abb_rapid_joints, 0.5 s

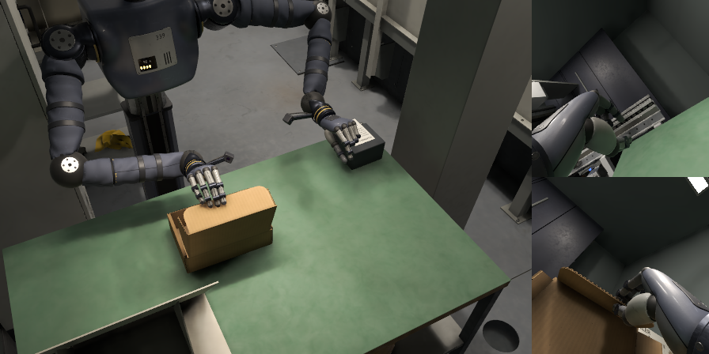R joints 57 21 -95 98 -57 -92 101, 604 -33 234, 97 -10 -24, 24 -2 97, 0, tips 15 41 124, 20 54 125, 4 55 125, -13 55 122, -28 58 109. L joints 36 76 -69 111 -57 -42 130, 581 360 183, 81 -4 -59, -59 3 -81, 14, tips 15 -26 125, 15 -67 125, 6 -43 74, -10 -40 66, -22 -39 60. Torso joints 804. Base. Camera 1371 -330 1150, -61 34 -71, 49 87 0
T_ROB_R: MoveAbsJ [56.8,20.8,-95.0,98.2,-56.7,-92.4,100.9], vmax, fine, tool0;
T_ROB_R: g_MoveTo 0.0;
T_ROB_R: Set_thumb [15.0,41.1,123.6];
T_ROB_R: Set_index [20.5,54.3,125.4];
T_ROB_R: Set_middle [4.4,54.8,125.1];
T_ROB_R: Set_ring [-12.8,55.0,122.1];
T_ROB_R: Set_little [-27.7,57.6,108.6];
T_ROB_L: MoveAbsJ [36.2,76.3,-69.3,110.8,-56.6,-42.3,130.3], vmax, fine, tool0;
T_ROB_L: g_MoveTo 13.9;
T_ROB_L: Set_thumb [15.0,-26.4,124.6];
T_ROB_L: Set_index [15.5,-67.1,125.4];
T_ROB_L: Set_middle [6.3,-43.5,74.0];
T_ROB_L: Set_ring [-10.0,-40.0,65.9];
T_ROB_L: Set_little [-21.6,-39.2,59.7];
Set_torso [803.6];
Set_base [0.0,0.0,0.0];

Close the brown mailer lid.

T_ROB_R: MoveAbsJ [54.9,20.2,-97.4,97.1,-62.4,-95.6,102.4], vmax, fine, tool0;
T_ROB_R: g_MoveTo 0.4;
T_ROB_R: Set_thumb [16.1,52.2,119.6];
T_ROB_R: Set_index [20.7,47.8,122.7];
T_ROB_R: Set_middle [4.0,49.5,123.0];
T_ROB_R: Set_ring [-11.9,52.4,120.7];
T_ROB_R: Set_little [-27.7,57.4,108.6];
T_ROB_L: MoveAbsJ [36.1,76.0,-69.4,110.4,-56.9,-42.3,130.6], vmax, fine, tool0;
T_ROB_L: g_MoveTo 14.1;
T_ROB_L: Set_thumb [15.0,-26.2,124.7];
T_ROB_L: Set_index [15.3,-67.5,125.5];
T_ROB_L: Set_middle [6.2,-43.7,73.3];
T_ROB_L: Set_ring [-10.0,-40.0,66.0];
T_ROB_L: Set_little [-21.4,-39.3,59.8];
Set_torso [805.4];
